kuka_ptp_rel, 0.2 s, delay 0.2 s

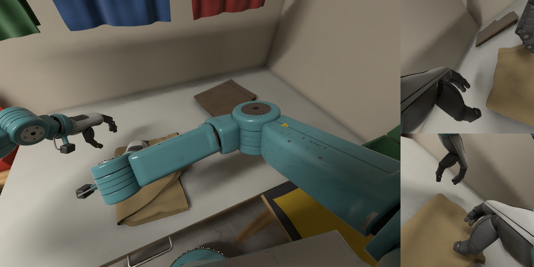R joints 77 -7 -95 99 28 -105 105, 415 102 928, 12 -1 -99, 99 -7 12, 54, tips 15 12 124, 21 82 125, 4 82 125. L joints 71 58 -77 100 66 -41 13, 555 234 928, 10 -7 -99, -83 54 -13, 55, tips 15 -12 124, 21 -82 125, 4 -82 125. Torso joints 319. Base. Head -12 50. Camera 140 -16 1370, 63 -13 -77, -21 -98 0

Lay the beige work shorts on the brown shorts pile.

R: PTP_REL {A1 0.00, A2 0.10, A3 0.01, A4 -0.06, A5 0.02, A6 0.16, A7 -0.07}
R: GRIP(54.6)
L: PTP_REL {A1 0.03, A2 -0.18, A3 -0.02, A4 -0.23, A5 0.06, A6 -0.04, A7 -0.09}
L: GRIP(54.5)
SET_base({forward -15.0, left 26.8, turn_left -2.98})
